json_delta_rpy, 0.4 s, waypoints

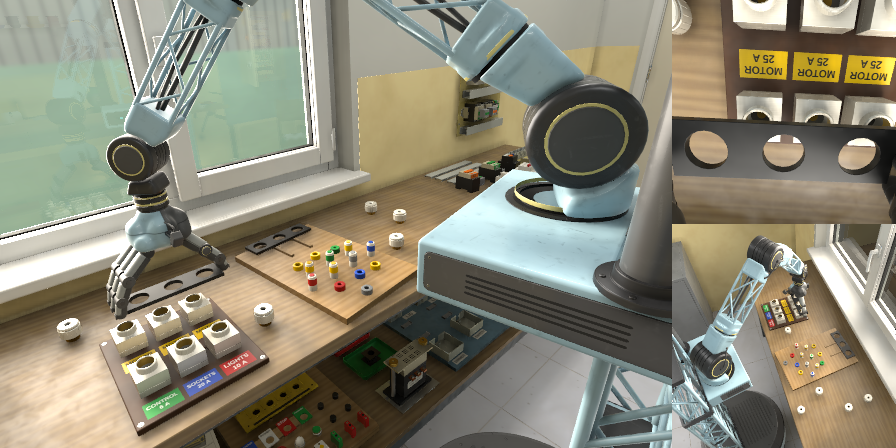R 682 328 97, -1 0 -100, 19 98 0, 152, tips 0 -111 164, 30 108 166, 0 109 166, -30 108 166. Camera -50 644 544, 60 -69 -41, -77 -64 -5

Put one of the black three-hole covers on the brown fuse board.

{"arm": {"position": {"x": -2.3, "y": 37.2, "z": 0.0}, "rotation": {"roll": 0.0, "pitch": -0.2, "yaw": -0.3}, "thumb": {"thumb_x": 0.0, "thumb_y": 10.8, "thumb_z": 6.3}, "index": {"index_x": 0.0, "index_y": -6.0, "index_z": 3.5}, "middle": {"middle_x": 0.0, "middle_y": -5.7, "middle_z": 2.7}, "ring": {"ring_x": 0.0, "ring_y": -7.0, "ring_z": 4.0}}}
